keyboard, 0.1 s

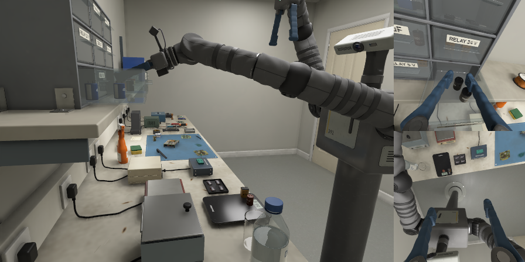R 329 -143 923, 0 100 0, -20 0 98, 124. L -251 3 771, -93 36 -2, -4 -5 100, 32. Camera 485, 0 24 97, 100 -2 0

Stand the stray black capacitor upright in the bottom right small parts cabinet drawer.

L> d5 r10 s1
